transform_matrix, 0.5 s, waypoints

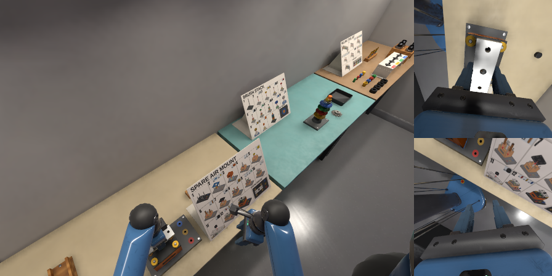R 302 -152 1013, 5 30 -95, 95 -31 -5, 44. L 327 150 982, -1 1 -100, 84 54 0, 44. Base. Camera 109 -9 1765, 67 -7 -74, -11 -99 0
right matrix: 0.309 0.950 0.051 0.302 0.901 -0.310 0.305 -0.152 0.305 -0.048 -0.951 1.013; gripper: 0.044
left matrix: -0.540 0.841 -0.010 0.327 0.841 0.541 0.011 0.150 0.014 -0.003 -1.000 0.982; gripper: 0.044
base: 0.000 0.000 0.000

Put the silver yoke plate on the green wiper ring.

left matrix: -0.541 0.841 -0.009 0.327 0.841 0.541 0.011 0.150 0.014 -0.002 -1.000 0.970; gripper: 0.034
